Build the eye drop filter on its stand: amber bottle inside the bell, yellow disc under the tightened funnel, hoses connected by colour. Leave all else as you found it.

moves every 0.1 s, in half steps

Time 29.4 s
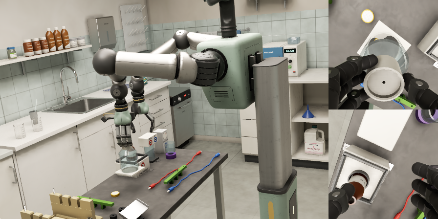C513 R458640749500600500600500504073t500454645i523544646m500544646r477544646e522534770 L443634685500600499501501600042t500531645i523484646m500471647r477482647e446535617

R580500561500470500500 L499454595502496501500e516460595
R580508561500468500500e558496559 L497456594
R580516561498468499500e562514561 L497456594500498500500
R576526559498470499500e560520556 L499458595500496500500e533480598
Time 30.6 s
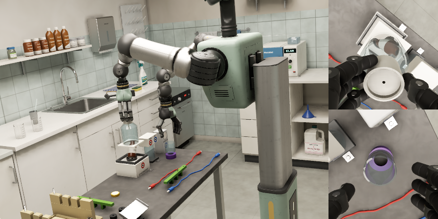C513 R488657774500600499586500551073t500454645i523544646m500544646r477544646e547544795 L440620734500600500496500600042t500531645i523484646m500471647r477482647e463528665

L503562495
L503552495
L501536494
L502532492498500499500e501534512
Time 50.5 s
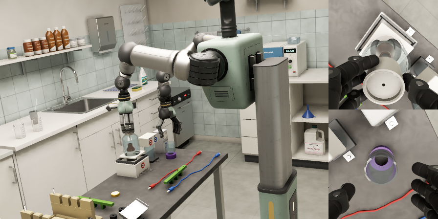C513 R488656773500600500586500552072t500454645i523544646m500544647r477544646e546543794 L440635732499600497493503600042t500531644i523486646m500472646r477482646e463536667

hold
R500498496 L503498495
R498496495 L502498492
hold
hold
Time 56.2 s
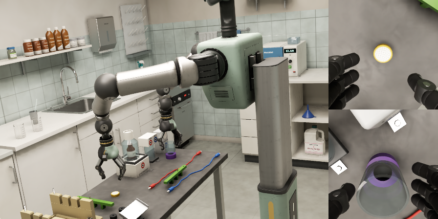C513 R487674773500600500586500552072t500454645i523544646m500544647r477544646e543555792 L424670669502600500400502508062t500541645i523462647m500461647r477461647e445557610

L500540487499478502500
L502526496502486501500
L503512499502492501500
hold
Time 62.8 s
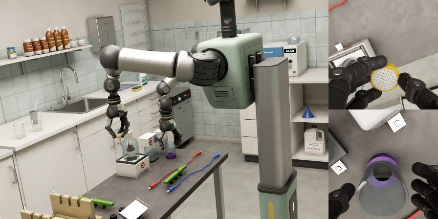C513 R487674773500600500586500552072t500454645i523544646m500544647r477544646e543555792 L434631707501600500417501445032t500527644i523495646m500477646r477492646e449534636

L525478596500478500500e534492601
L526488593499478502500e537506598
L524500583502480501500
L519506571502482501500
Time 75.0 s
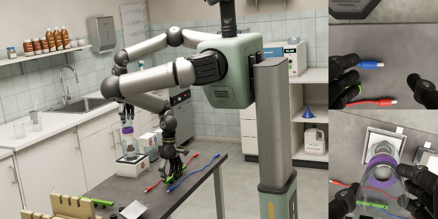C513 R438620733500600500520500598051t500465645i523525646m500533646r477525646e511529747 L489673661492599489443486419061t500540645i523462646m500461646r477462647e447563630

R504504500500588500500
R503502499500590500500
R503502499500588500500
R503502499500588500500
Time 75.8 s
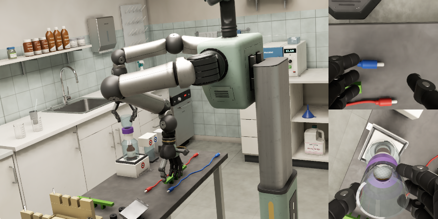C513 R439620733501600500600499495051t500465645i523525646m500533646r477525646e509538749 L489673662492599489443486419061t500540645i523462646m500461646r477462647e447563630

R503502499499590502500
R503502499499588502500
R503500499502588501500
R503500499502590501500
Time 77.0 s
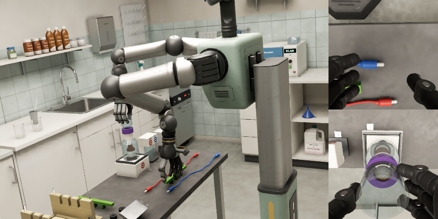C513 R438620733500600500459500409051t500465645i523525646m500533646r477525646e509540750 L489673661492599489443486419061t500540645i523462646m500461646r477462647e447563630

R504502502501588498500
R503500499502588501500
R504500500502590501500
R504502500501590498500
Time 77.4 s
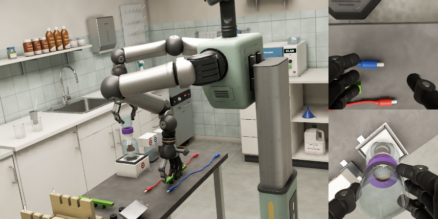C513 R438620733500600500411500454051t500465645i523525646m500533646r477525646e509540749 L489673661492599489443486419061t500540645i523462646m500461646r477462647e446563630

R504502502501588498500
R504500500500588500500
R504500500500588500500
R504502500500588500500
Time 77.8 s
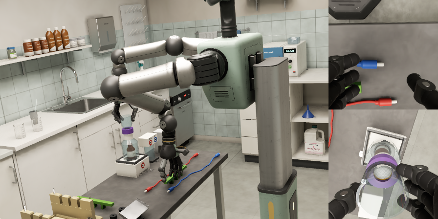C513 R438621733500600500404500527051t500465645i523525646m500533646r477525646e509540749 L489673661492599489443486419061t500540645i523462646m500461646r477462647e446563630

R504500500500586500500
R504500500501578498500
R504500500501554498500
R505500498500524500500
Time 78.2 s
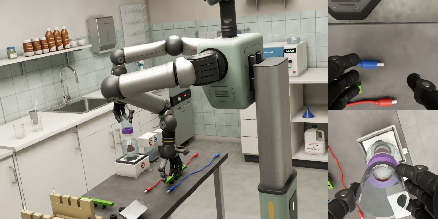C513 R438621733500600501432500573051t500465645i523525646m500533646r477525646e509540749 L489673661492599489443486419061t500540645i523462646m500461646r477462647e446563630

hold
hold
R504498500t500521495
R504498500500500500500t500510498i500494499m500494499r500494499
Rt500499500i500500501m500500501r500500501
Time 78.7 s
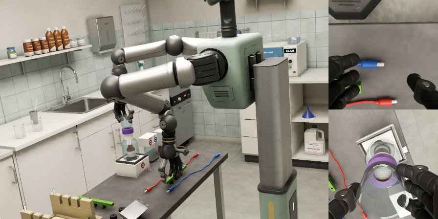C513 R438621733500600501434499575051t500464645i523525646m500533646r477525646e509540749 L489673661492599489443486419061t500540645i523462646m500461646r477462647e446563630

R504498500498500499500i500501500m500501500r500501500
Rm500501500
Rt500500499i500501500m500501500r500501500
Rt500499500i500502500m500502500r500502500
Rt500495500i500507500m500505500r500507500
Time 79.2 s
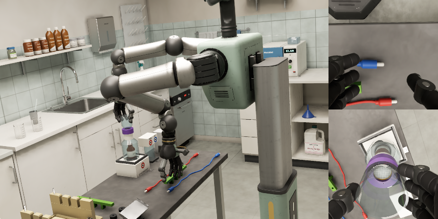C513 R438621733500600500434500575056t500462645i523527647m500535647r477527647e509540749 L489673661492599489443486419061t500540645i523462646m500461646r477462647e446563630

Rt500492500i500513500m500508500r500514500
Ri500512500m500506500
Rt500496500m500503500
Rt500500501
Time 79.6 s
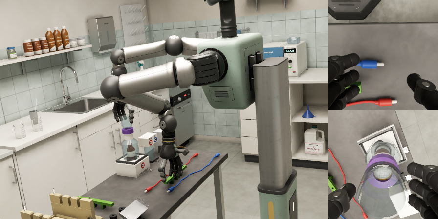C513 R438621733500600500434500575068t500455645i523539647m500541647r477540647e509540749 L489673661492599489443486419061t500540645i523462646m500461646r477462647e446563630

Rt500502500i500502500m500499500
R504500500500480500500e500484491
R504500500500450500500t500502500e502466487
R504496500500424500500
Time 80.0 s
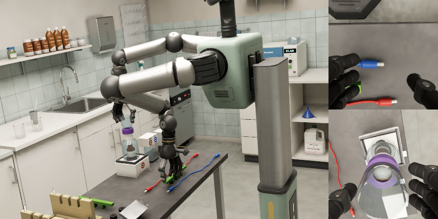C513 R438621733500600500417500556066t500457645i523540647m500541647r477540647e509535748 L488673662492599489443486419061t500540645i523462646m500461646r477462647e447563630

R504496500500408500500e502476487
R504498500499398502500
R506500501498396499500
R506500501498394499500
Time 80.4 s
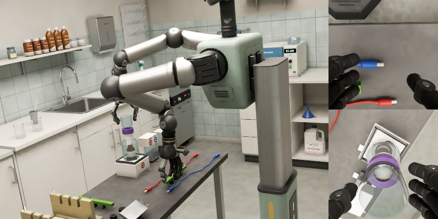C513 R438621733501600500402501482065t500458645i523540647m500541647r477540647e510530747 L489673661492599489443486419061t500540645i523462646m500461646r477462647e447563630

R504498500499394502500
R504496500499394502500
R504498500498396499500
R504498500500394500500e497496488
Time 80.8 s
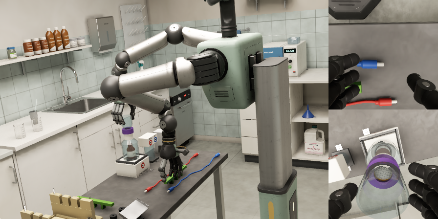C513 R439621733500600500444500417065t500458645i523540647m500541647r477540647e511525745 L489673661492599489443486419061t500540645i523462646m500461646r477462647e447563630

R504498500500394500500e498504495
R506498501498396499500e497506496
R505500503498394499500e497506496
R504498502499394502500e495508497
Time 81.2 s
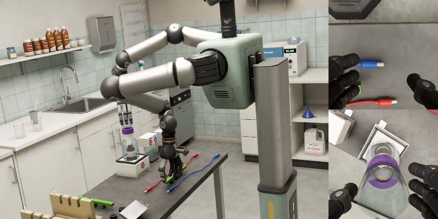C513 R439621733500600500510500401065t500458645i523540647m500541647r477540647e511525745 L489673661492599489443487419061t500540645i523462646m500461646r477462647e446563630

R504498500499394502500e496506498
R506498501500396500500
R505498503500394500500e495502491
R504498500498394499500e496510498
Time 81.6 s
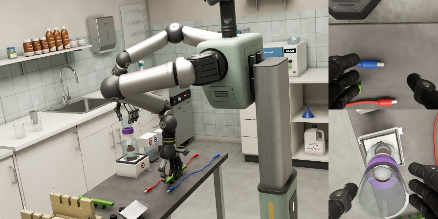C513 R439621733500600500585500447065t500458645i523540647m500541647r477540647e512524745 L489673661492599489443487419061t500540645i523462646m500461646r477462647e446563630

R504500502498394499500e496510498
R502500501499394502500e496508498 L504500502
R504498502499394502500e495506496
R504498500500396500500e496506494
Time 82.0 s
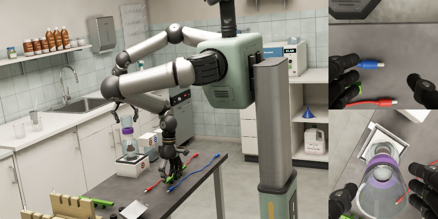C513 R439621734500600500597500523065t500458645i523540647m500541647r477540647e511525746 L489673662492599489443486419061t500540645i523462646m500461646r477462647e447563630

R504498500500394500500e495504491
R504498500498394499500e496506494
R502498501498394499500e497504492
R502498501499394502500e496502494
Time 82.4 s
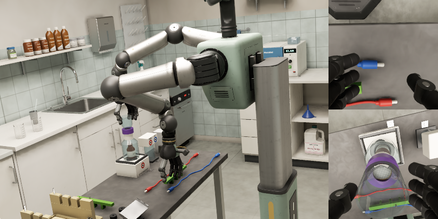C513 R438621733500600500551500586065t500458645i523540647m500541647r477540647e511525745 L489673662492599489443487419061t500540645i523462646m500461646r477462647e447563630

R502498501499394502500e496508498
R504498500500402500500
R504500500498416499500
R504498500500442500500
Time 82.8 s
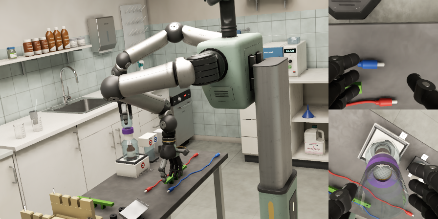C513 R438621733500600500486500599065t500458645i523540647m500541647r477540647e511523744 L489673662492599489443486419061t500540645i523462646m500461646r477462647e447563630

R504498500500476500500
hold
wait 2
Rt500504500i500496500m500496500r500496500
Rt500505500i500495500m500495500r500495500
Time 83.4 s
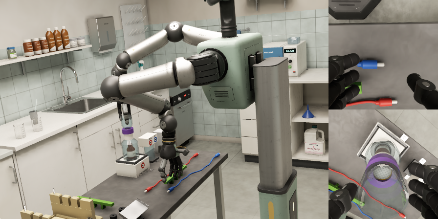C513 R438621733500600500481500598064t500458645i523540647m500540647r477540647e512523743 L489673662492599489443486419061t500540645i523462646m500461646r477462647e447563630

Ri500495500m500495500r500495500
Rt500505500i500495500m500495500r500495500
Rt500505500i500495500m500495500r500495500
Rt500505500i500495500m500495500r500495500
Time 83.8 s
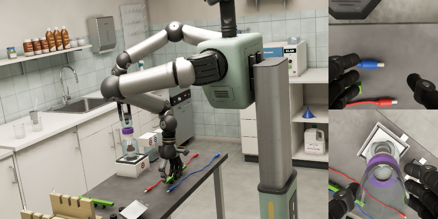C513 R438621733500600500481500598055t500462645i523535647m500535647r477535647e512523743 L489673662492599489443487419061t500540645i523462646m500461646r477462647e447563630

Rt500499500i500495500m500499500r500495500
Rt500499500i500495500r500495500
R504502502i500494500r500495500
Ri500494500r500495500
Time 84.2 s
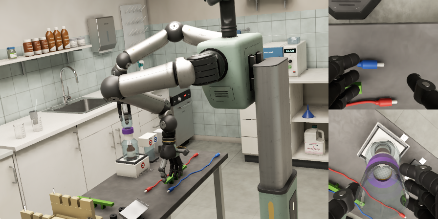C513 R438621733500600500481500598055t500462645i523528647m500534647r477529647e512523743 L489673662492599489443486419061t500540645i523462646m500461646r477462647e447563630

R504502500i500494500r500495500
R504502500i500494500r500495500
R504504500i500499500r500498500
Rt500509499i500495499m500495499r500496499
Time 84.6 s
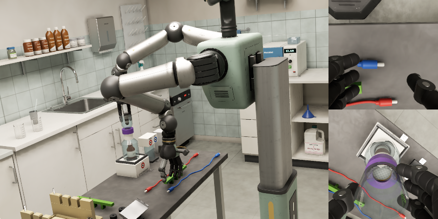C513 R438622734500600500481500598055t500462645i523525647m500534647r477525647e511523744 L489673662492599489443486419061t500540645i523462646m500461646r477462647e447563630

Rt500518496i500492497m500491498r500493497
Rt500524494i500488496m500488498r500489497
Rm500489498
R504500500t500523494i500487496m500488497r500488497
Rm500488498
R504502500
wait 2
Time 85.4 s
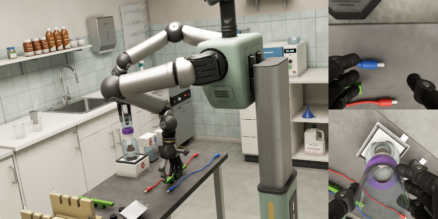C513 R438622733500600501481500598051t500464645i523524646m500532646r477524646e511523743 L489673662492599489443486419061t500540645i523462646m500461646r477462647e447563630

R504502500500518500500
R504502500500548500500
R504500500500570500500
R504502500500584500500
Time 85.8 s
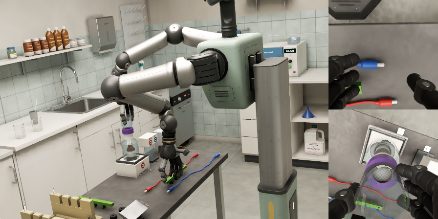C513 R439622733500600500519500598051t500464645i523524646m500532646r477524646e511525745 L489673662492599489443486419061t500540645i523462646m500461646r477462647e447563630

R504502500502590501500
R504502500502592501500
R504500500500590500500
R503500499500592500500
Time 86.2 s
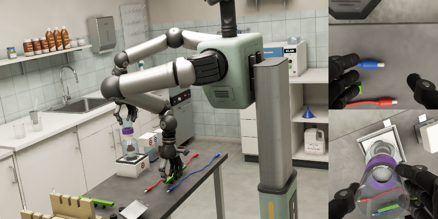C513 R439622733500600500577500564051t500464645i523524646m500532646r477524646e510530747 L489673662492599489443486419061t500540645i523462646m500461646r477462647e447563630

R503502499502592501500
R504502500502590501500
R504502500500590500500
R502502501500590500500
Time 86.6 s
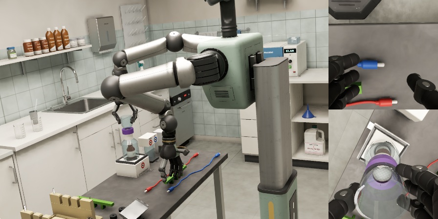C513 R439622733500600500600500501051t500464645i523524646m500532646r477524646e510535749 L489673662492599489443486419061t500540645i523462646m500461646r477462647e447563630

R503500499502590501500
R504502500502590501500
R503502499500590500500
R502500501500590500500
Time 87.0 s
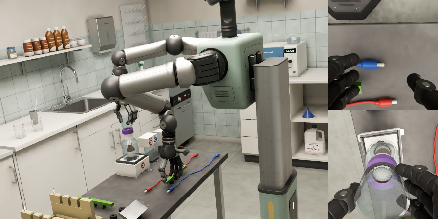C513 R439622733500600500579500439051t500464645i523524646m500532646r477524646e509539750 L489673662492599489443486419061t500540645i523462646m500461646r477462647e447563630

R502502501502590501500
R504502500502592501500
R504502500500590500500
R502500501500590500500
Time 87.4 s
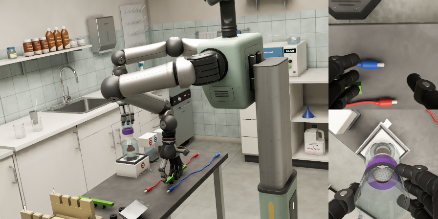C513 R439622733500600500522500403051t500464645i523524646m500532646r477524646e509541750 L489673662492599489443486419061t500540645i523462646m500461646r477462647e447563630

R502500501500590500500
R504500502502590501500
R504502500503590499500
R504500500501588498500
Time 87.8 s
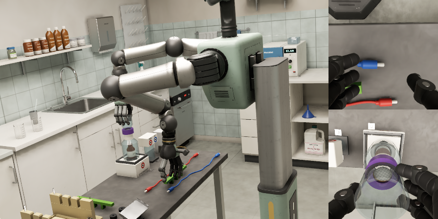C513 R439622733500600500456500410051t500464645i523524646m500532646r477524646e509541749 L489673662492599489443486419061t500540645i523462646m500461646r477462647e447563630

R504500502500588500500
R504502502502590501500
R504502500500590500500
R504500500500590500500
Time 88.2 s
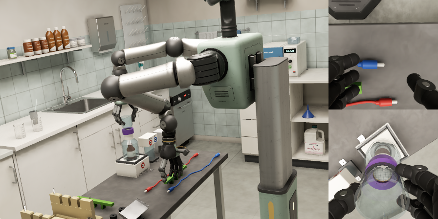C513 R439622733500600500409500458051t500464645i523524646m500532646r477524646e509541750 L489673662492599489443486419061t500540645i523462646m500461646r477462647e447563630

R504500502500590500500
R503502499501590498500
R504502500501590498500
R504500500500588500500
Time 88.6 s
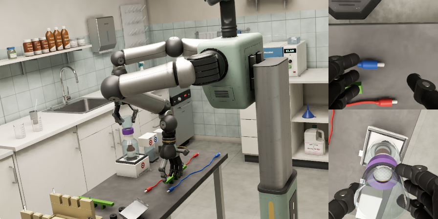C513 R438623733500600500401500516051t500464645i523524646m500532646r477524646e509541749 L489673662492599489443486419061t500540645i523462646m500461646r477462647e447563630

R504500500500584500500
R504502500500576500500
R504502500500552500500
R503500499500522500500
